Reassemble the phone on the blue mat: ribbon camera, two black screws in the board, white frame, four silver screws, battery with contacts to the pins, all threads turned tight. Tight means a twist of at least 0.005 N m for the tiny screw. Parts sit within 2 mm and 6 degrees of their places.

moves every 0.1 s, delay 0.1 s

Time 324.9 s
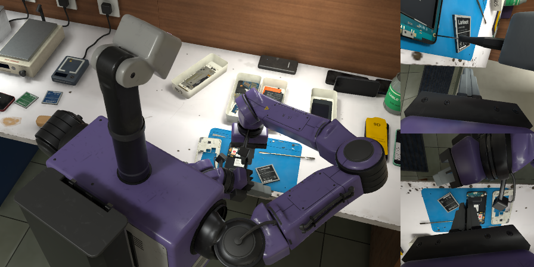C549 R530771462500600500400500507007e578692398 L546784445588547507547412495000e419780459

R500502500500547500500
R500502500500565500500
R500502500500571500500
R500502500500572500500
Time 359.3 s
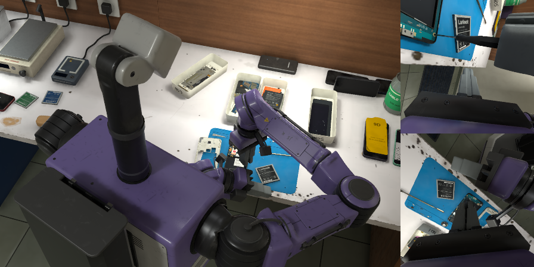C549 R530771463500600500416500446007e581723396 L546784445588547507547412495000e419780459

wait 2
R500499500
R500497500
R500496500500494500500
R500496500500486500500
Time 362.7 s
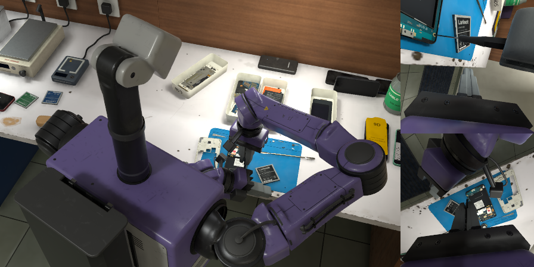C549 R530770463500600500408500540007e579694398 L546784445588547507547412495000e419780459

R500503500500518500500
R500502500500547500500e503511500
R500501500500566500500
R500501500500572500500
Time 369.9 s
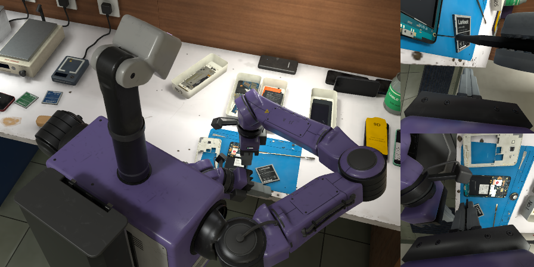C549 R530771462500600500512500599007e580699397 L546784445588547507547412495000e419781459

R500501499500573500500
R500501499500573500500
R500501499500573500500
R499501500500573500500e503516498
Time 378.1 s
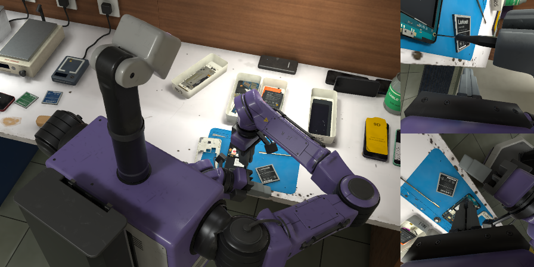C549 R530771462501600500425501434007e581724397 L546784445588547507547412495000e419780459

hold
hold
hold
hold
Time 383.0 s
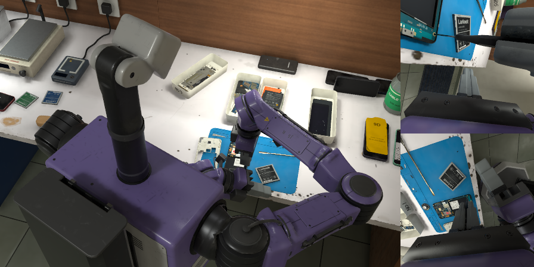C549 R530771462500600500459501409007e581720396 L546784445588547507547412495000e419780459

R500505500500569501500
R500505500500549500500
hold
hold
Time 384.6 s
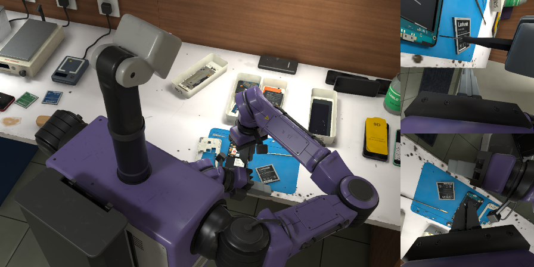C549 R530769464500600500416500446007e580724397 L546784446588547507547412495000e419780459

R499496517500440500500 L499500517
R499498521500440500500e493487514 L498500521
R501500524503440503500 L498500525
R503501524506440506500 L498500526
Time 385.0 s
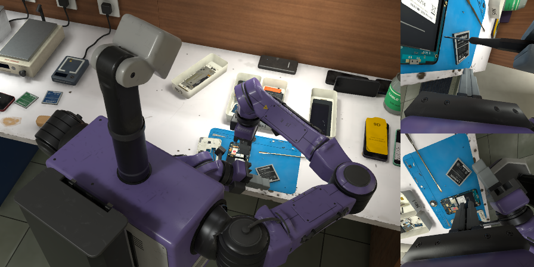C549 R529768470500600500473500404007e579717401 L546784452588547507547412495000e417779463

R506500523509440510500 L498500526
R508500521512440511500 L499500526
R508501521515440511500 L499500526
R509502521518441510500 L498500526
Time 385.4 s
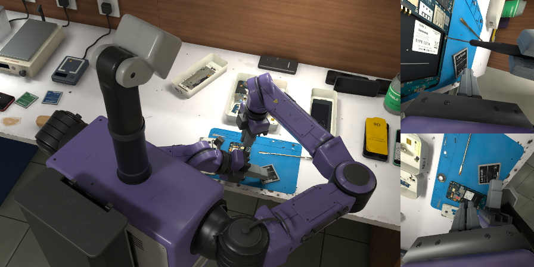C549 R531768478486599506543511411007e579716402 L545784462588547507547412495000e416776468

R508503522521442509500 L498500527
R508503522523442508500 L498500526
R508504522526443507500 L498500526
R508504521528444506500 L498500526
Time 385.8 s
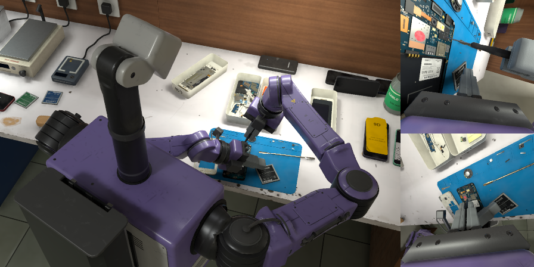C549 R534769486468594514587534465007e580719399 L545784471588547507547412495000e414774473

R508505521531446505500e498518498 L498500526
R508505522534447504500 L498500525
R507506521537449502500 L498500525
R507507520539451501500 L498500524e497495507
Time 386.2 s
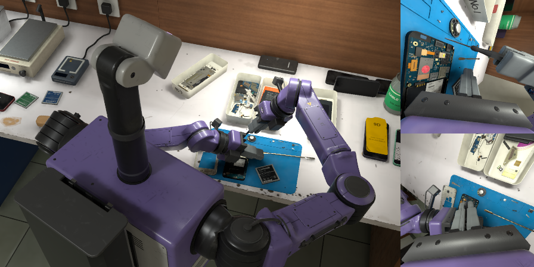C549 R537771493451585521584539539007e579724399 L544785480588547507547412495000e413771477

R506508516541453500500 L499500520e498496506
R506510512540456499500 L499500514
R505509509529470499500 L499500510
R502508506515485500500 L499500508
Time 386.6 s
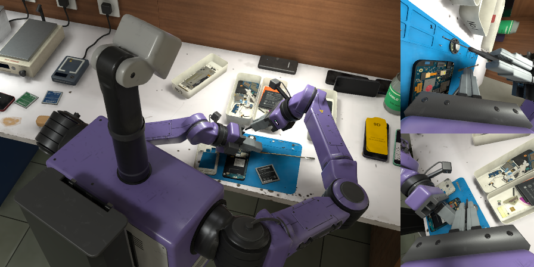C549 R539774499437573527546507588007e577730400 L544784487588547507547412495000e412769480

R500504504505495500500
R499502502
hold
hold
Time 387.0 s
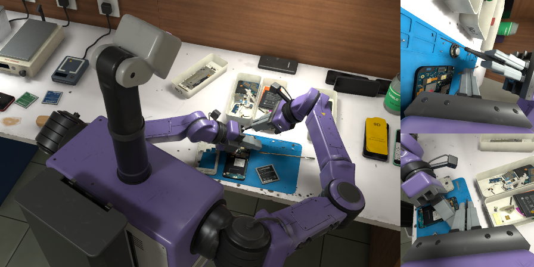C549 R539775500435571528539500592007e576732401 L543785488588547507547412495000e412768481

hold
R499501499
R498503498
R498504497
R499505497
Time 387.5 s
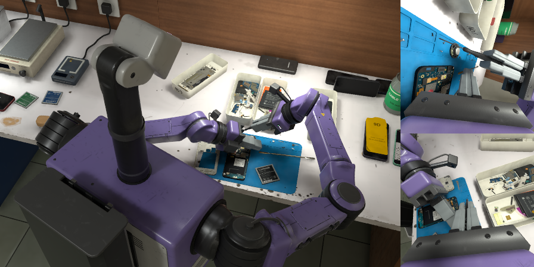C549 R539776500435571528539500592007e576732401 L543785488588547507547412495000e412768481

R500504499
R500504500
hold
R499502501
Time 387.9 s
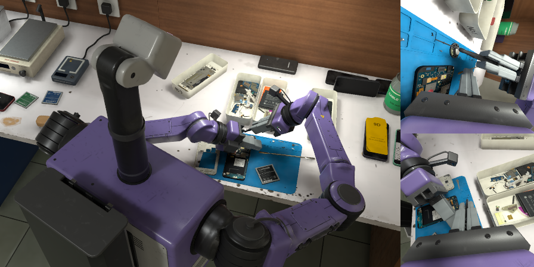C549 R539777499435571528539500592007e576733400 L543785488588547507547412495000e411768480

hold
R500500501
R500500501
R500499501
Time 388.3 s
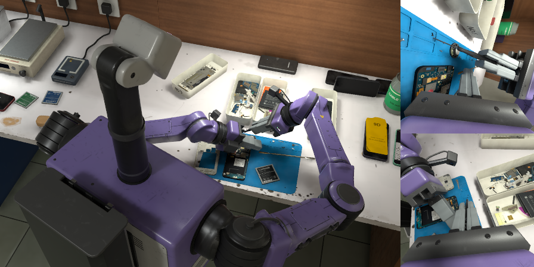C549 R539778500435571528539500592007e576733401 L543785488588547507547412495000e412768480

hold
R500498501
R500497500
R500496500
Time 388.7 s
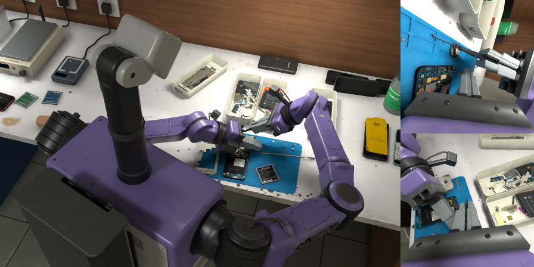C549 R539777500435571528539500592007e576733401 L543785488588547507547412495000e412768480

R500495500
R500495500
hold
hold
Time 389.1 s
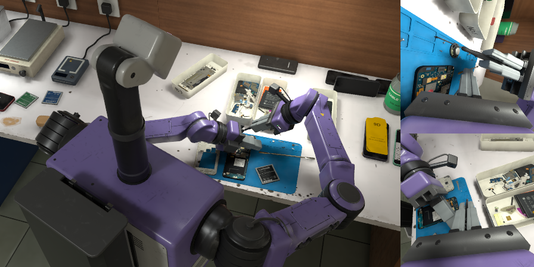C549 R539776500435571528539500592007e576733401 L543785488588547507547412495000e412768480

hold
hold
hold
hold
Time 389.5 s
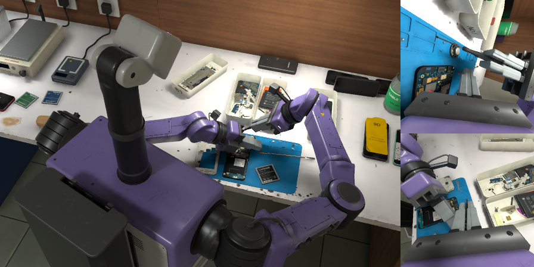C549 R539776500435571528539500592007e576732401 L543785488588547507547412495000e411768480

hold
R498495495 L498499495
R496491488 L496499489
R493491477 L491500477
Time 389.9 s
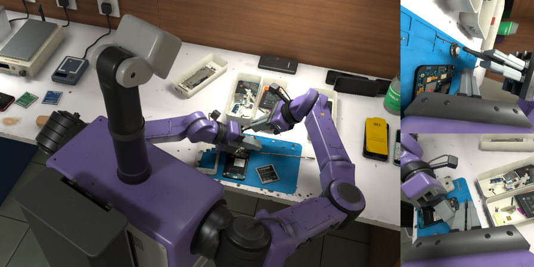C549 R538775499435571528539500592007e576732401 L543784487588547507547412495000e411768480

R491495469 L488500470
R491501470 L489500470
R493504478 L492499478
R496504488 L496500488
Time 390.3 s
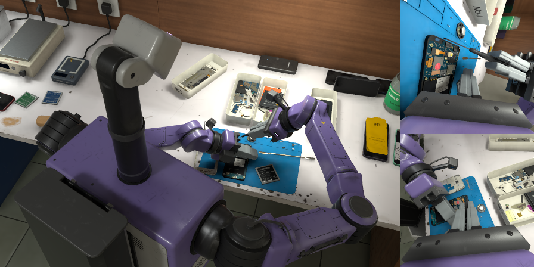C549 R536774490435571528540499592007e581733392 L539784478588547507547412495000e408770477

hold
R499501499
hold
hold
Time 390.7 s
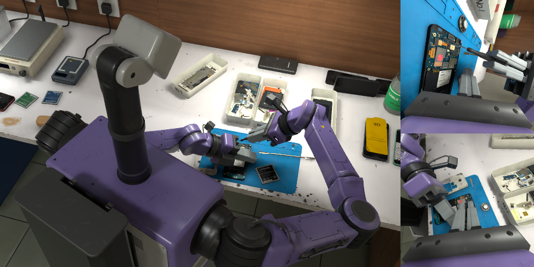C549 R535774488435571528539500592007e582733389 L539785476588547507547412495000e407771476

hold
hold
hold
R500501500
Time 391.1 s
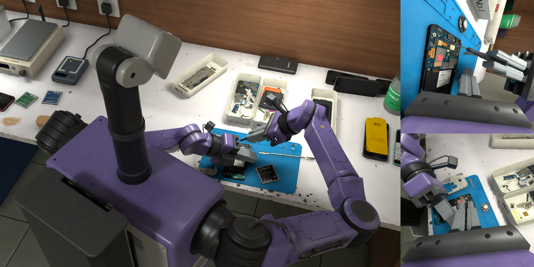C549 R535774488435571528539500592007e582733389 L539784476588547507547412495000e407771476

R499502501
R499504501
R499504501
R500503500
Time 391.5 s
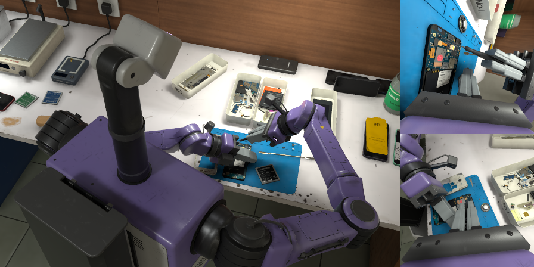C549 R535775488435571528539500592007e581734390 L539784476588547507547412495000e407771476

R500502500
hold
R500501500
hold
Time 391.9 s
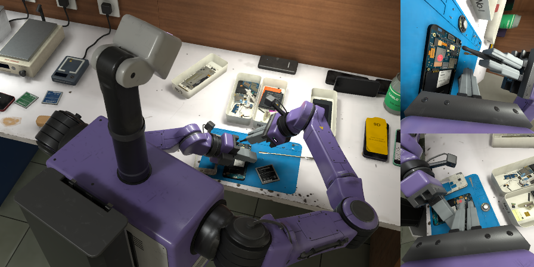C549 R535776488435571528539500592007e581734390 L539784476588547507547412495000e407771476

hold
R499500500
hold
hold
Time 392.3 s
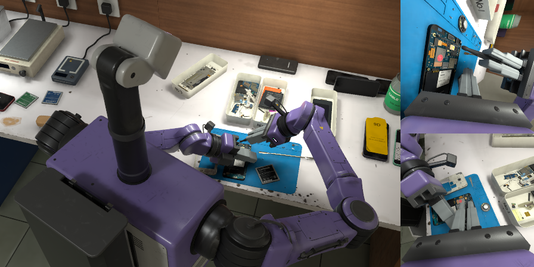C549 R535776488435571528539500592007e581734390 L539784476588547507547412495000e407771476

R499500500
hold
R499501501
hold
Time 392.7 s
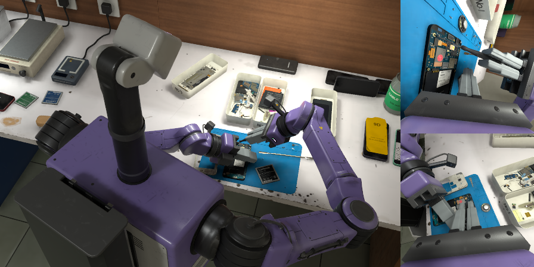C549 R534776488435571528539500592007e581734390 L539784476588547507547412495000e407771476

hold
R500499500500501500500
hold
R501497500
R501496500
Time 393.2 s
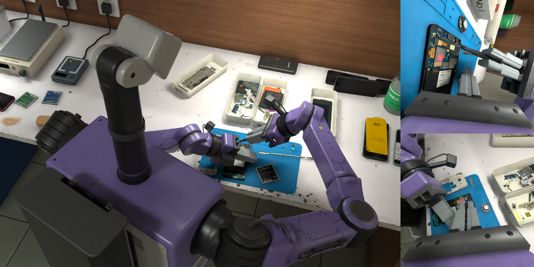C549 R534776488435571528540500592007e581734390 L539785476588547507547412495000e407771476

R502496499
R501497499
hold
hold
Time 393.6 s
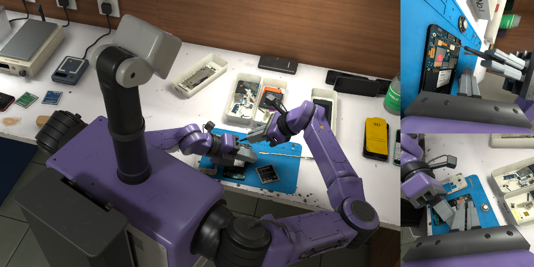C549 R535775488435571528540500592007e582734390 L539784476588547507547412495000e407771476

R500500500
hold
hold
hold
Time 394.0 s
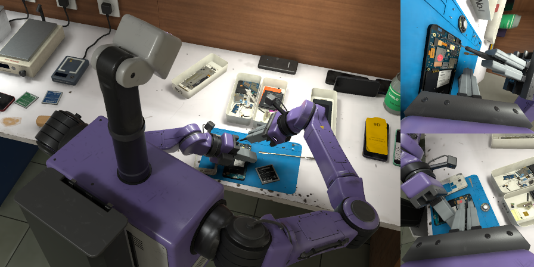C549 R535775488435571528540500592007e582733390 L539784476588547507547412495000e407771476

hold
hold
R500501500
R500503500
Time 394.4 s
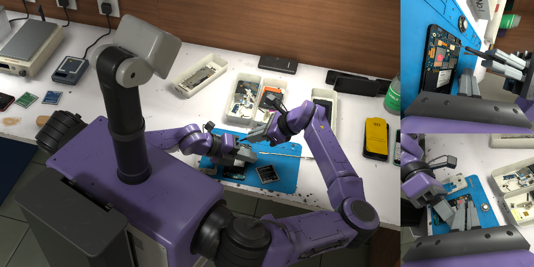C549 R535775488435571528540500592007e582733390 L539784476588547507547412495000e407771476

hold
R500503500
hold
hold
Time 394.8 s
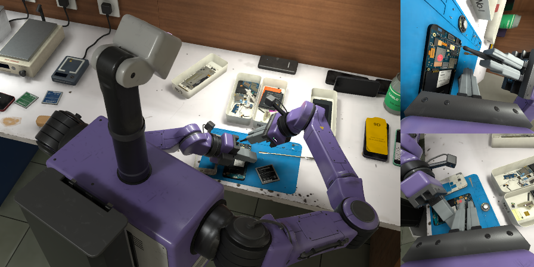C549 R535776488435571528540500592007e581734390 L539784476588547507547412495000e407771476

R499500500
hold
R499500500
hold
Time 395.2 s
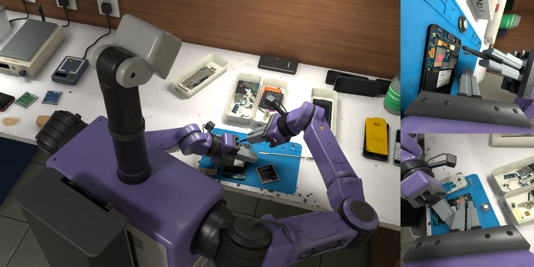C549 R535776488435571528540500592007e581734390 L539784476588547507547412495000e407771476

hold
R499500500
R499501501
hold
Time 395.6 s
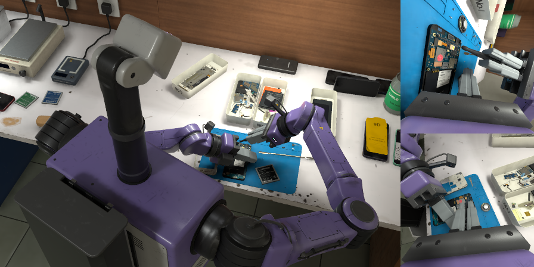C549 R535776488435571528540500592007e581734390 L539784476588547507547412495000e407771476

hold
R500500500
R500499500
R500498500
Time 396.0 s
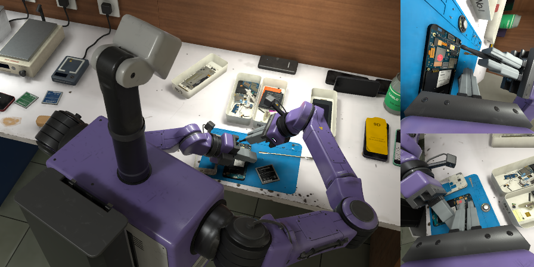C549 R534776488435570528540500592007e581734390 L539784476588547507547412495000e407771476

R501497500
R501496499
R502497499
R501497499
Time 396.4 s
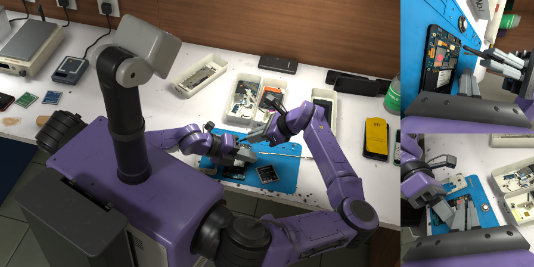C549 R535775488435571528540500592007e581734390 L539784476588547507547412495000e407771476

hold
hold
hold
hold
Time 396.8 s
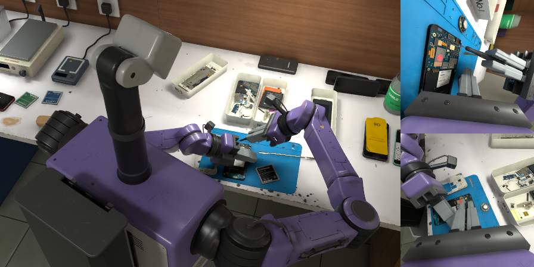C549 R535775488435571528540500592007e582733390 L539784476588547507547412495000e407771476

hold
hold
hold
R500501500
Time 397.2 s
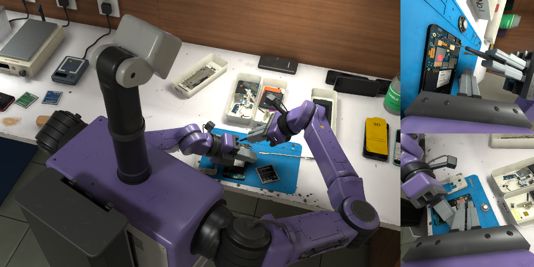C549 R535775488435571528540500592007e582733390 L539784476588547507547412495000e407771476

R499503500
hold
R499503500
hold
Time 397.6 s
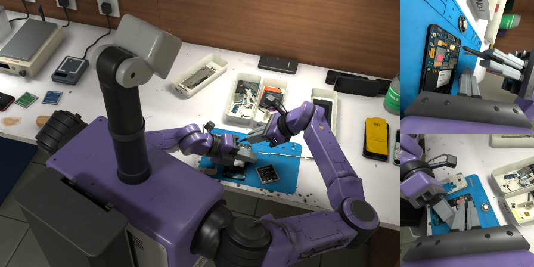C549 R535776488435571528540500592007e581734390 L539784476588547507547412495000e407771476

hold
hold
R500500500
hold
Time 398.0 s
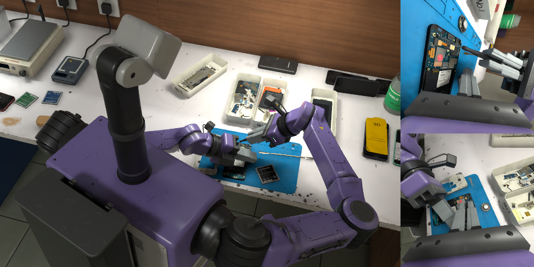C549 R535776488435571528540500592007e581734390 L539784476588547507547412495000e407771476

R499500500
hold
R499501500
hold
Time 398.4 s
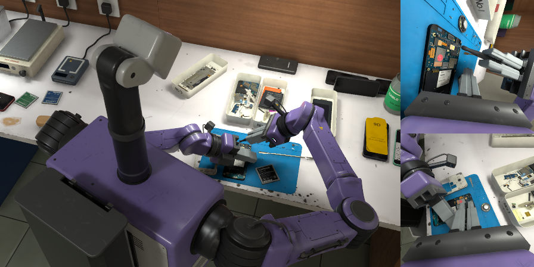C549 R534776488435571528540500592007e581734390 L539784476588547507547412495000e407771476

R499501501
hold
hold
R500499500
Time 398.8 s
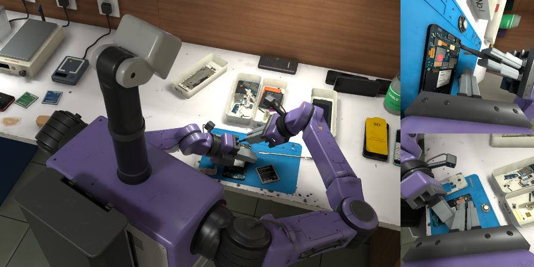C549 R534777489435571528540500592007e581734390 L539784476588547507547412495000e407771476

R501498500
R501496499
R502496499
R501496499
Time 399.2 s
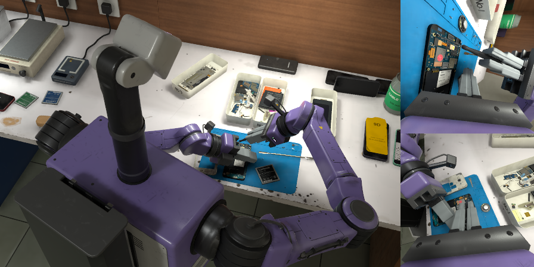C549 R534776488435571528540500592007e581734390 L539784476588547507547412495000e407771476

R501498499
hold
hold
hold
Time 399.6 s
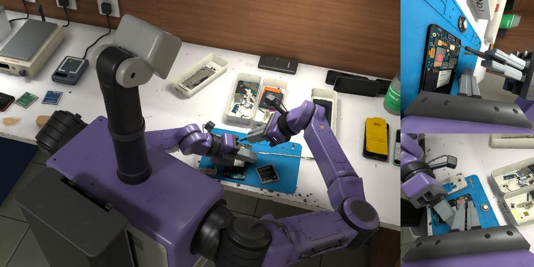C549 R535775488435571528540500592007e582733390 L539784476588547507547412495000e407771476

hold
R500499500
hold
hold
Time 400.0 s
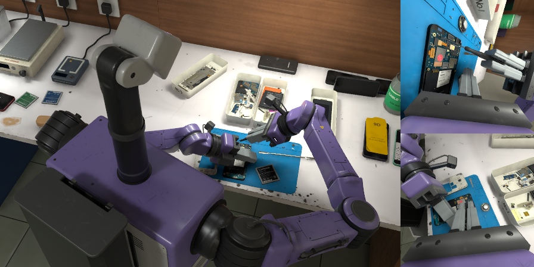C549 R535775488435571528540500592007e582733389 L539784476588547507547412495000e407771476

R500501500
R501503500
R501504501
R500503501
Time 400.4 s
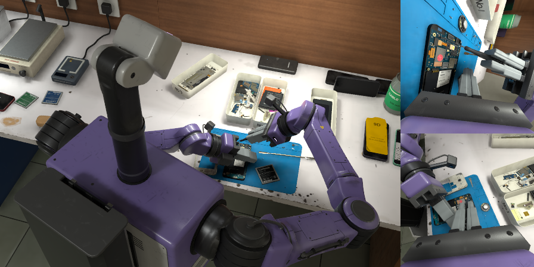C549 R535775488435571528540500592007e582733390 L539784476588547507547412495000e407771476

hold
hold
hold
R500500500
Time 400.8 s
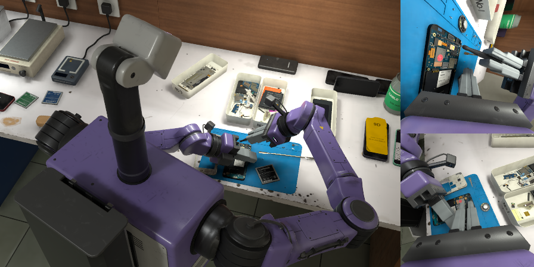C549 R535776488435571528540500592007e581734390 L539784476588547507547412495000e407771476

hold
R499501500
hold
hold
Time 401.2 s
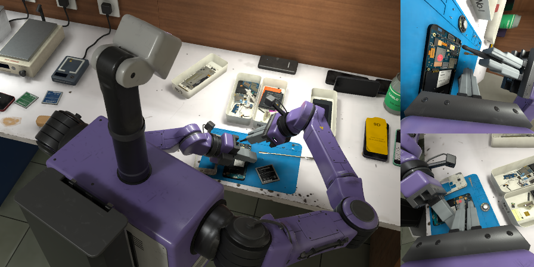C549 R535776489435571528540500592007e581734390 L539784476588547507547412495000e407771476

R499500500
hold
hold
hold
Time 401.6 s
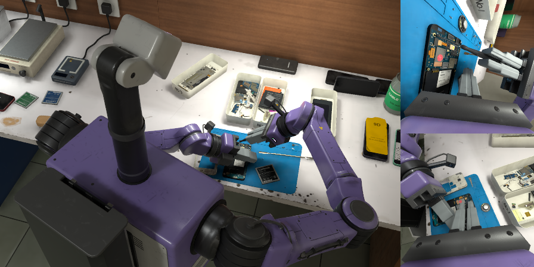C549 R534776489435571528540500592007e581734390 L539784476588547507547412495000e407771476

R500499500
R500498500
R501497500
R502497500
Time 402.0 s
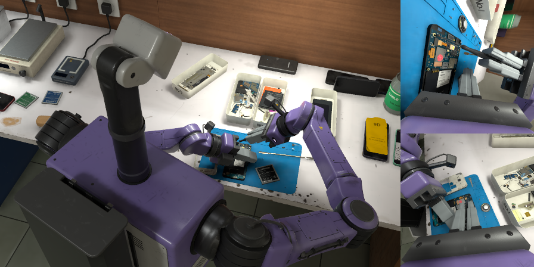C549 R534776489435571528540500592007e581734390 L539784476588547507547412495000e407771476

R502497499
R501497499
hold
R500499500
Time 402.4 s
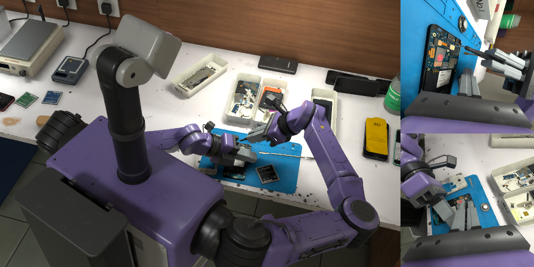C549 R535775488435571528540500592007e582733390 L539784476588547507547412495000e407771476

hold
hold
hold
hold
